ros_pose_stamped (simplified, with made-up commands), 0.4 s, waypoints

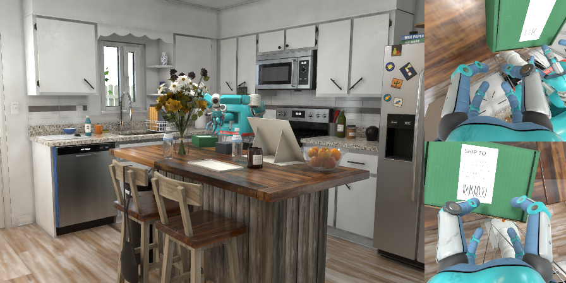R 334 10 1042, 46 -16 -87, -81 -48 -34, 72, tips 0 -43 123, 42 0 123, 0 43 123, -43 0 123. L 443 186 1113, -33 -22 -92, 33 -94 10, 36, tips 0 25 123, 24 0 123, 0 -25 123, -25 0 123. Base. Camera 2560 2238 1340, -70 -70 -12, -71 71 0
right_pose: {position: {x: 0.3341, y: 0.0098, z: 1.0422}, orientation: {x: -0.823, y: 0.508, z: -0.246, w: 0.057}}
right_gripper: {position: 0.0720}
right_thumb: {thumb_x: 0.0000, thumb_y: -0.0426, thumb_z: 0.1234}
right_index: {index_x: 0.0424, index_y: 0.0000, index_z: 0.1232}
right_middle: {middle_x: 0.0000, middle_y: 0.0428, middle_z: 0.1234}
right_ring: {ring_x: -0.0426, ring_y: 0.0000, ring_z: 0.1230}
left_pose: {position: {x: 0.4430, y: 0.1860, z: 1.1129}, orientation: {x: 0.968, y: 0.153, z: -0.184, w: 0.082}}
left_gripper: {position: 0.0363}
left_thumb: {thumb_x: 0.0000, thumb_y: 0.0245, thumb_z: 0.1229}
left_index: {index_x: 0.0242, index_y: 0.0000, index_z: 0.1228}
left_middle: {middle_x: 0.0000, middle_y: -0.0252, middle_z: 0.1233}
left_ring: {ring_x: -0.0251, ring_y: 0.0000, ring_z: 0.1232}
base: {forward: 0.0000, left: 0.0000, turn_left: 0.000}

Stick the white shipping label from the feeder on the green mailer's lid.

right_pose: {position: {x: 0.3433, y: 0.0041, z: 1.0148}, orientation: {x: -0.824, y: 0.507, z: -0.246, w: 0.057}}
right_thumb: {thumb_x: 0.0000, thumb_y: -0.0423, thumb_z: 0.1232}
right_index: {index_x: 0.0430, index_y: 0.0000, index_z: 0.1233}
right_middle: {middle_x: 0.0000, middle_y: 0.0425, middle_z: 0.1234}
right_ring: {ring_x: -0.0431, ring_y: 0.0000, ring_z: 0.1229}
left_pose: {position: {x: 0.4439, y: 0.1851, z: 1.1126}, orientation: {x: 0.968, y: 0.153, z: -0.184, w: 0.082}}
left_gripper: {position: 0.0362}
left_thumb: {thumb_x: 0.0000, thumb_y: 0.0240, thumb_z: 0.1233}
left_index: {index_x: 0.0237, index_y: 0.0000, index_z: 0.1226}
left_middle: {middle_x: 0.0000, middle_y: -0.0254, middle_z: 0.1233}
left_ring: {ring_x: -0.0252, ring_y: 0.0000, ring_z: 0.1231}
base: {forward: -0.0002, left: 0.0000, turn_left: 0.000}
